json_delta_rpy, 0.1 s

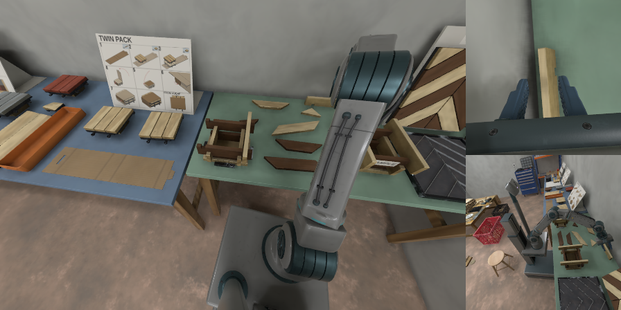R 730 -177 896, 42 -31 -85, -91 -11 -41, 38. Base. Camera -7 167 1320, 54 14 -83, 25 -97 0

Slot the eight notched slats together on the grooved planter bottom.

{"arm": {"position": {"x": 0.0, "y": 0.2, "z": -2.8}}}
